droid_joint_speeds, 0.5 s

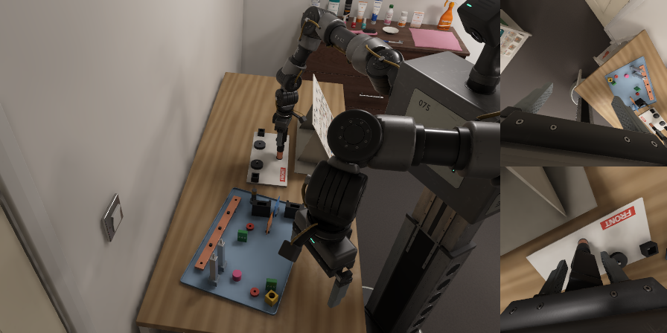R joints 52 96 -122 95 -19 -1 133, 126 -670 903, 1 0 -100, 73 69 1, 62. L joints 127 9 -128 70 -74 45 145, 608 177 1339, 0 0 -100, 0 -100 0, 110. Torso joints 925. Base. Camera 929 482 1952, -37 -65 -66, -89 46 5

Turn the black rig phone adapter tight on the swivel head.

[-0.17, 0.01, 0.16, 0.02, 0.01, 0.01, -1.95, 0.43, 0.01, -0.01, -0.01, -0.01, -0.01, 0.01, -0.01, 0.00, -0.005, 0.000, 0.000, 0.000]
